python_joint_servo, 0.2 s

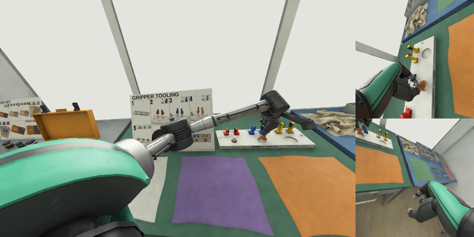R joints 50 91 -27 139 71 -74 52, 421 -272 990, 0 -1 -100, 100 0 0, 15, tips 15 26 124, 15 69 125, 6 43 74, -10 41 66, -21 39 60. L joints 76 25 -59 73 37 -77 25, 680 151 886, -1 23 -97, -99 16 5, 1, tips 16 -35 124, 16 -57 125, 7 -45 63, -10 -43 56, -22 -42 51. Torso joints 210. Base. Head 49 26. Camera 135 69 1281, 51 68 -53, 74 -66 -12
right.servo_j([0.867, 1.581, -0.477, 2.432, 1.241, -1.297, 0.905])
right.gripper.move(0.015)
right.move_thumb(0.015, 0.026, 0.124)
right.move_index(0.015, 0.069, 0.125)
right.move_middle(0.006, 0.043, 0.074)
right.move_ring(-0.010, 0.041, 0.066)
right.move_little(-0.021, 0.039, 0.060)
left.servo_j([1.319, 0.440, -1.022, 1.282, 0.638, -1.350, 0.444])
left.gripper.move(0.001)
left.move_thumb(0.016, -0.035, 0.124)
left.move_index(0.016, -0.057, 0.125)
left.move_middle(0.007, -0.045, 0.063)
left.move_ring(-0.010, -0.043, 0.056)
left.move_little(-0.022, -0.042, 0.051)
torso.move(0.210)
base.move(0.000, 0.000, 0.000)
head.move(0.850, 0.451)

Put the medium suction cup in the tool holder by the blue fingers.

right.servo_j([0.867, 1.582, -0.477, 2.432, 1.242, -1.296, 0.905])
right.move_thumb(0.015, 0.025, 0.124)
right.move_index(0.015, 0.068, 0.125)
right.move_ring(-0.010, 0.041, 0.065)
right.move_little(-0.021, 0.039, 0.059)
left.servo_j([1.315, 0.439, -1.023, 1.275, 0.635, -1.342, 0.443])
left.gripper.move(0.000)
left.move_thumb(0.018, -0.050, 0.119)
left.move_index(0.019, -0.042, 0.119)
left.move_middle(0.007, -0.045, 0.062)
left.move_ring(-0.011, -0.043, 0.056)
